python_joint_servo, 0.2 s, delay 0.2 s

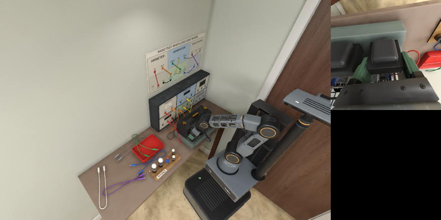R joints 61 -22 140 -6 45 17, 186 -260 111, 8 -30 -95, 96 27 0, 69. Torso joints 365. Base. Camera 767 248 1039, -40 -62 -68, -84 53 1
arm.servo_j([1.061, -0.386, 2.438, -0.109, 0.783, 0.301])
arm.gripper.move(0.069)
torso.move(0.365)
base.move(0.000, 0.000, 0.000)

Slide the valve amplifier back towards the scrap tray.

arm.servo_j([0.944, -0.373, 2.400, -0.161, 0.802, 0.420])
arm.gripper.move(0.057)
base.move(0.000, 0.000, 0.001)
